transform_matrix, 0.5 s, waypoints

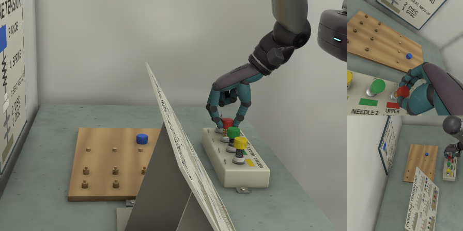R 342 1 74, 0 0 -100, 97 -23 0, 16, tips 14 31 124, 24 62 125, 6 61 125, -10 43 56, -22 42 51. Base. Camera 511 1062 423, -4 -95 -30, -100 3 5
matrix: 0.226 0.974 0.002 0.342 0.974 -0.226 0.002 0.001 0.003 0.002 -1.000 0.074; gripper: 0.016; thumb: 0.014 0.031 0.124; index: 0.024 0.062 0.125; middle: 0.006 0.061 0.125; ring: -0.010 0.043 0.056; little: -0.022 0.042 0.051
base: 0.000 0.000 0.000

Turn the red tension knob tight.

matrix: 0.601 0.799 0.001 0.342 0.799 -0.601 -0.005 0.001 -0.004 0.004 -1.000 0.075; gripper: 0.002; thumb: 0.018 0.051 0.117; index: 0.022 0.051 0.121; middle: 0.006 0.052 0.120; ring: -0.010 0.044 0.056; little: -0.021 0.041 0.052
